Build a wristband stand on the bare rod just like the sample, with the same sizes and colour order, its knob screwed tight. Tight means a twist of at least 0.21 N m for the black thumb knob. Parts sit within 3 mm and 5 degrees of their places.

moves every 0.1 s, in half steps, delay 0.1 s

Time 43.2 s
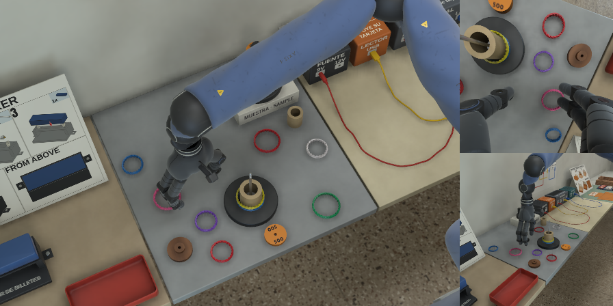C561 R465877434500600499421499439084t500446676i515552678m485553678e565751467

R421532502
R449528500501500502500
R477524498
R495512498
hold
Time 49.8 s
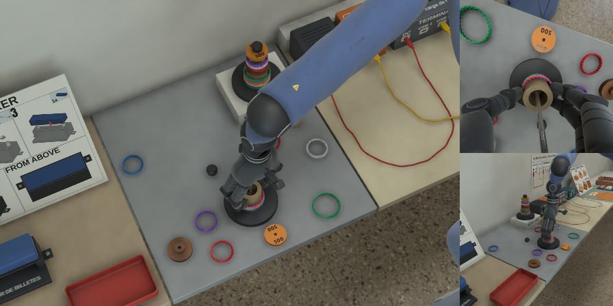C561 R501881432494600501421496439050t500463677i515535678m485535678e591752482

R501500497t500484500i500517501m500516501
R499486498i500517501
R498464496i500508500
R500432496i500502500e515458486
R501406497501500497500e524444482
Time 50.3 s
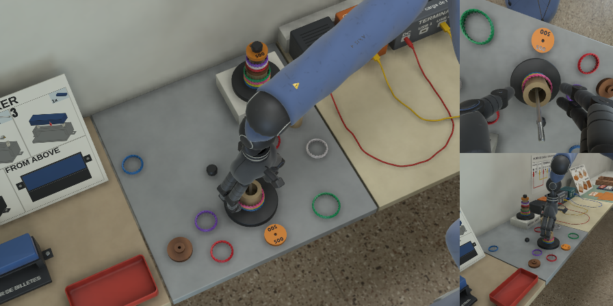C561 R500877432495600501421496439084t500447677i515554678m485552678e591750482

R500392496e527440478
R502392495498500496500e529442477
R514408498
R531434496
R560480496501500497500
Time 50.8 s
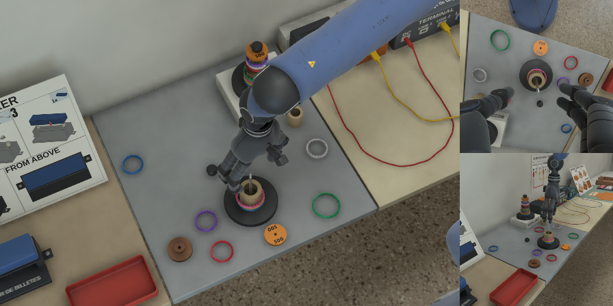C561 R503851432496600501421497439084t500446676i515553678m485552678e599734476

R584518491
R595540490498500496500e560520529
R595544490498500496500
R593552491
R591560490
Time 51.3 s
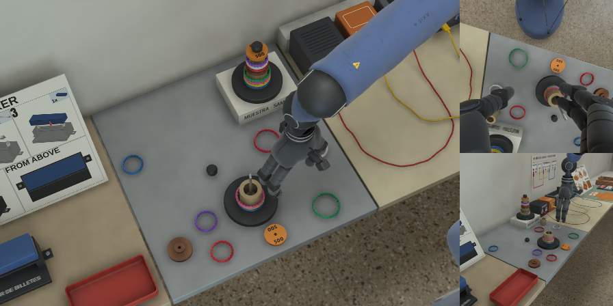C561 R525858430497600500421498439084t500446676i515553678m485552678e615736481

R582568492500500496500e539542530
R572576492e526546527
R552582493e508554527
R533578495499500498500e496556524
R518560496
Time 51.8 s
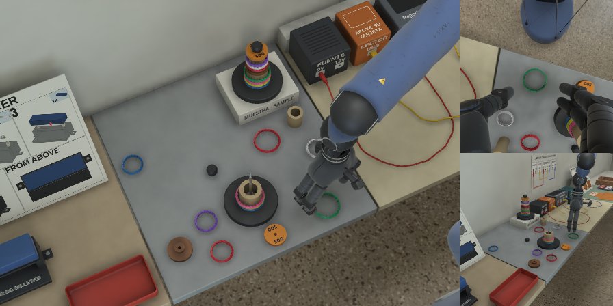C561 R544878429499600500421500439084t500446676i515553678m485552678e623747489

R507538497
R503516496
hold
hold
hold
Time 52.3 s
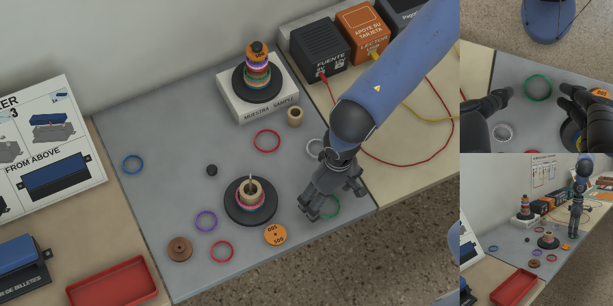C561 R546886429500600500421500439084t500446676i515553678m485552678e621754492

R498510496t500504500i500496500m500496500
R497524495t500512500i500488500m500488500
R499530494t500512500i500488500
R500524496t500512500i500488500m500488500
R500514496m500494500
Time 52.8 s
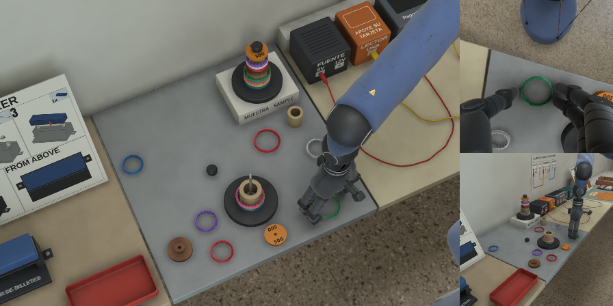C561 R546891428500600500421500438063t500457677i515542678m485542679e618757493

Rt500502500i500499500m500498500
hold
Rm500499499
hold
hold
R501504497498502501500t500503500i500499500m500497500
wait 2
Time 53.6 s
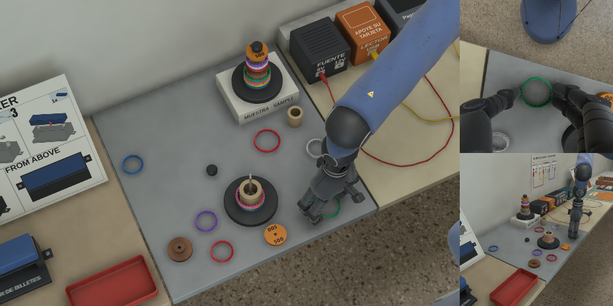C561 R546891428500600500421500439060t500458676i515540678m485540678e618758493

R500500496
R500486496
R501464497i500498500e523476493
R501428497t500503500m500497500e537450485
R498400496e545436478
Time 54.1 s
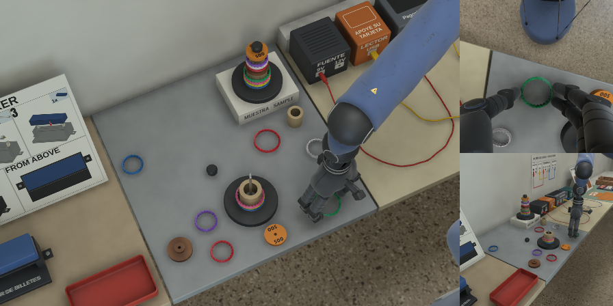C561 R546886428500600500421499439059t500459677i515540678m485540678e619756492

R491386495e543432473
R481386498e535434470
R462392500e516440468
R444402503499498498500
R422418504
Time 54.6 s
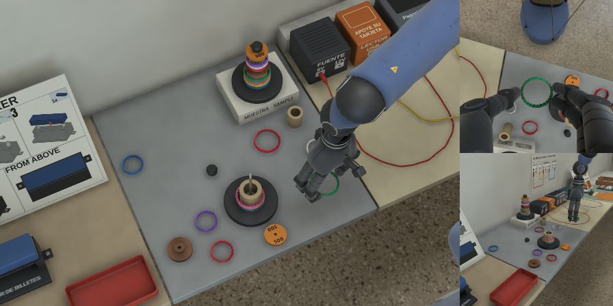C561 R540858429499600500421499439058t500459677i515540678m485540678e628738485

R406434503
R393456504502500499500e422476471
R387474505e414484473
R389492504t500504499m500496499e411498476
R398510504e416512482
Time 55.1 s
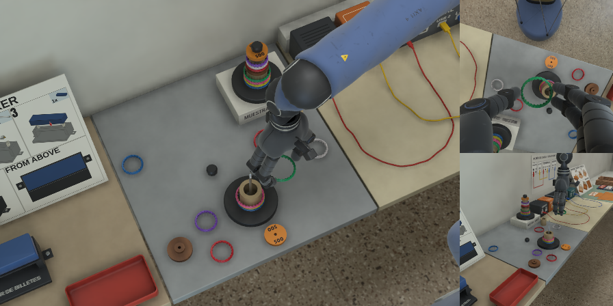C561 R514846431501600500421500439058t500459677i515539678m485540678e611729476

R427546504e428532497
R459580502e444552513
R484598499e462562523
R495596498e471560523
R501572497
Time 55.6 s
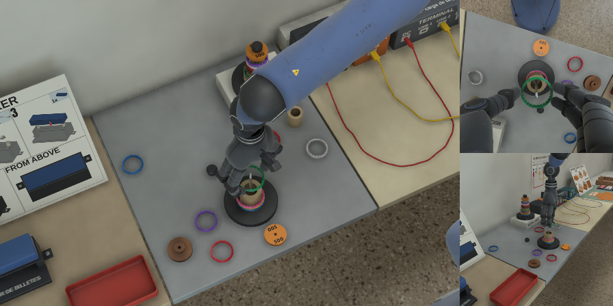C561 R500863432501600500421501439057t500460677i515539678m485540678e593738476

R502542495
R503520496
hold
hold
hold
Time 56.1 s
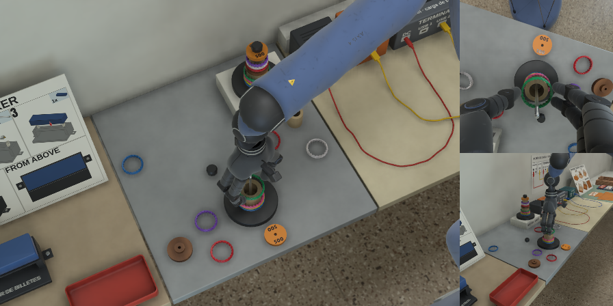C561 R501871432500600500421500439057t500460677i515539678m485539678e590744478

R499502498
R499506498
R499518498
R501528497
R501532497
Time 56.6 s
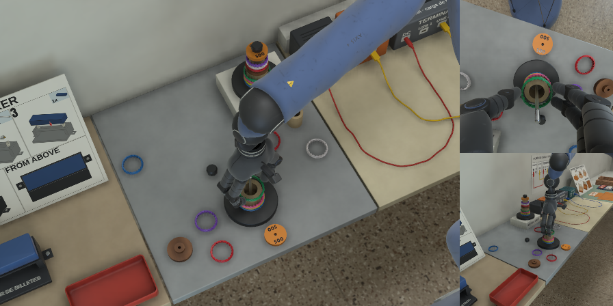C561 R500875432500600500421500439057t500460677i515539678m485539678e590746479

R501526497
R499514498
hold
hold
hold
Rt500501501i500500501m500499501
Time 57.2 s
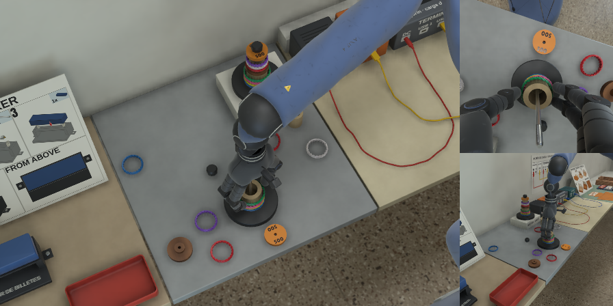C561 R501879432500600500421500439058t500459677i515540678m485540678e588750480

Rt500490504i500512503m500506502
Rt500468505i500532504m500528504
Rt500455500i500539501m500545500
Rt500464496i500537496m500537498
Rt500479495
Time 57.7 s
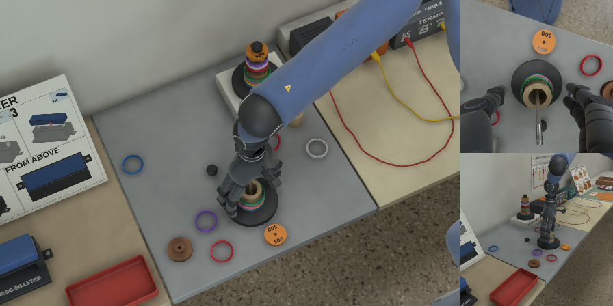C561 R501879432500600500421500439129t500422681i515574682m485574682e588750480

Rt500491497i500512497m500511497
Rt500499500
Rt500498500m500504499
R500496496t500507500i500490500m500491500
R500494496t500510499i500488500m500488500
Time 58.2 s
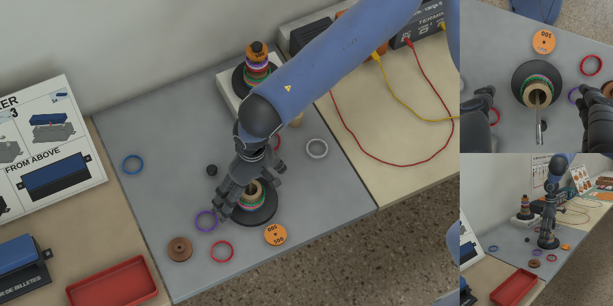C561 R501879432500600500421500439152t500409677i515591678m485590678e588750480

R501486497t500510499i500489500m500489500e503490496
R499478498t500508499i500490499m500490499
R498470496t500507500i500489500m500489500
R498464496t500507500i500489500m500489500
R499456498t500507500i500488500m500488500
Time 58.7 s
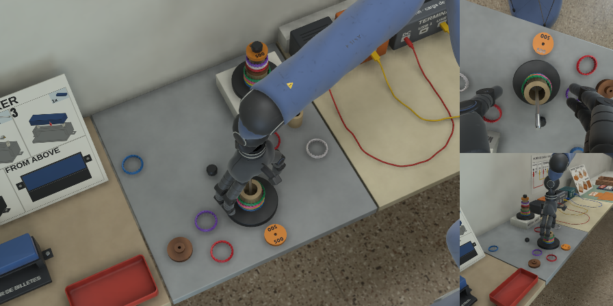C561 R501874432500600500421500439123t500425677i515570678m485570678e589747479

R498450496t500507500i500489500m500489500
R497448495t500507500i500489500m500489500e510472489
R494446492t500508500i500488500m500488500e507470486
R490446489t500509500i500488500m500488500e504472485
R487452486t500509499i500488495m500488494e499476485
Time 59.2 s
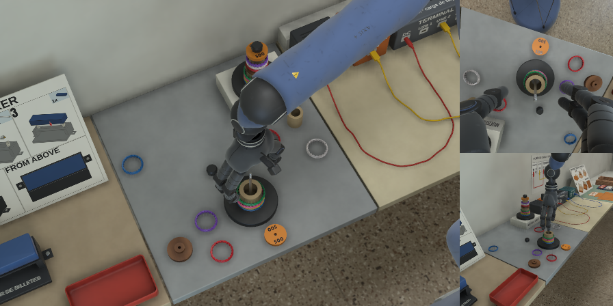C561 R500861431500600500421500439094t500436677i515553678m485553678e592739476

R481454484t500509499i500488489m500488488
R477456480t500509500i500487483m500487483
R471464476t500510499i500489487m500489488
R465474473t500512492i500491493m500491494
R460484468t500512487i500497498m500497498
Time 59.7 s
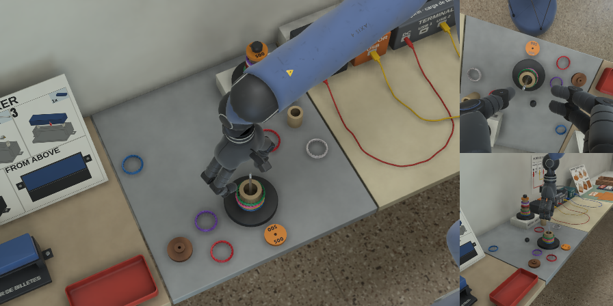C561 R494851427500600500421500439060t500451676i515533661m485533661e590733471

R459494466t500512484i500497499m500497499e457498476
R460502468t500511489
R460508468t500507497
R460514468500500500500t500496505i500498499m500498499
R461516470t500494504i500499500m500499500
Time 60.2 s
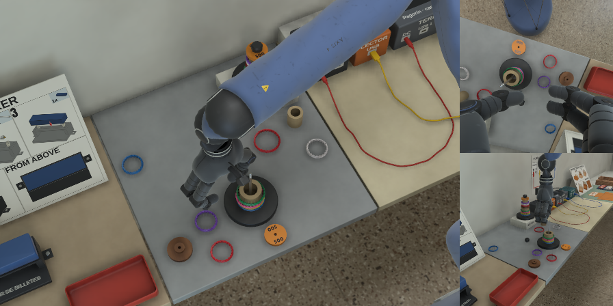C561 R483851419500600500421500439039t500468660i515529660m485529660e579733465

R462520467t500501497
R463522469t500505495e458516482
R464524471
R464524471t500504499
R467528472
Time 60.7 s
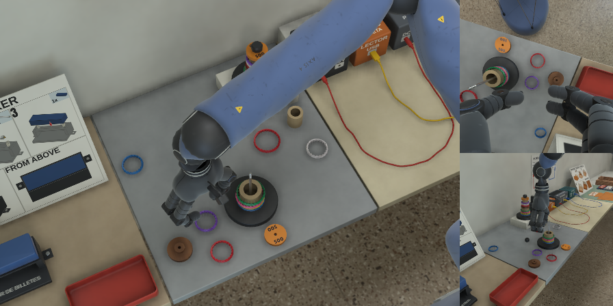C561 R473857412501600500421501439038t500468659i515529660m485528660e567736460

R467530473
R471532476
R471534476
R474538477e465526488
R476540478e467526487
